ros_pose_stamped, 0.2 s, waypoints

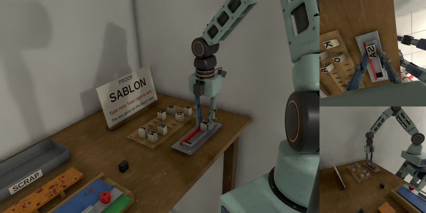R 498 -84 889, 1 0 -100, -91 -41 0, 36. Base. Camera -201 408 1400, 81 -37 -46, -45 -89 -7
pose: {position: {x: 0.4976, y: -0.0841, z: 0.8886}, orientation: {x: -0.840, y: 0.543, z: -0.003, w: 0.000}}
gripper: {position: 0.0358}
base: {forward: 0.0000, left: 0.0000, turn_left: 0.000}

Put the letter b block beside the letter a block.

pose: {position: {x: 0.5122, y: -0.0816, z: 0.9311}, orientation: {x: -0.839, y: 0.544, z: 0.003, w: 0.002}}
gripper: {position: 0.0353}
base: {forward: -0.0003, left: 0.0000, turn_left: 0.000}
